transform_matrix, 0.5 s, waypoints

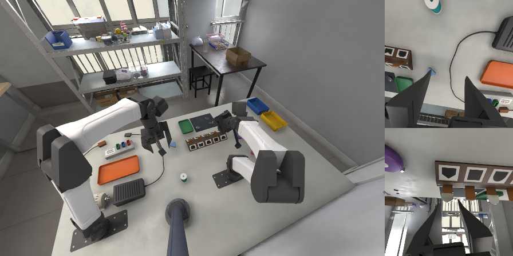R 302 -362 70, 74 5 -67, -21 96 -17, 39. L 260 -1 116, 4 -6 -100, 3 100 -6, 75. Camera -88 -28 641, 60 -23 -76, -36 -93 0
right matrix: -0.633 -0.213 0.744 0.302 -0.270 0.962 0.045 -0.362 -0.726 -0.172 -0.666 0.070; gripper: 0.039
left matrix: -0.999 0.035 0.036 0.260 0.033 0.998 -0.057 -0.001 -0.038 -0.056 -0.998 0.116; gripper: 0.075

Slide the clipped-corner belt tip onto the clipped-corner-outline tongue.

right matrix: -0.422 -0.803 0.421 0.349 -0.879 0.476 0.029 -0.340 -0.223 -0.358 -0.907 0.064
left matrix: -0.999 0.033 0.040 0.261 0.030 0.998 -0.055 0.040 -0.042 -0.054 -0.998 0.116
